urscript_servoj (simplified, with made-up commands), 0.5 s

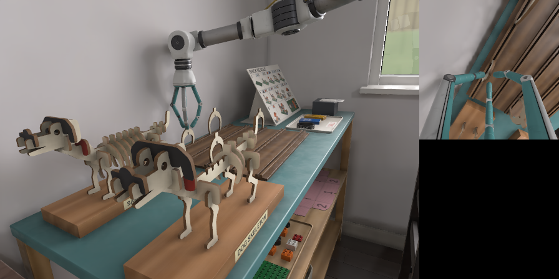R joints 70 55 -73 44 -99 81 17, 609 -545 94, 0 -1 -100, -88 48 0, 23, tips 0 -18 200, 15 9 199, -15 9 199. Torso joints 458. Base. Camera 471 459 342, 6 -95 -29, -100 -4 -5
servoj([1.2132, 0.9570, -1.2780, 0.7697, -1.7210, 1.4142, 0.2963])
rq_move(222)
set_thumb([0.000, -0.018, 0.200])
set_index([0.015, 0.009, 0.199])
set_middle([-0.015, 0.009, 0.199])
set_torso([0.458])
set_base([0.000, 0.000, 0.0000])

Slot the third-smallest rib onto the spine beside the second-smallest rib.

servoj([1.2135, 0.9580, -1.2780, 0.7712, -1.7209, 1.4150, 0.2975])
rq_move(255)
set_thumb([0.000, -0.007, 0.200])
set_index([0.005, 0.003, 0.199])
set_middle([-0.005, 0.003, 0.199])
set_base([0.000, 0.000, -0.0002])
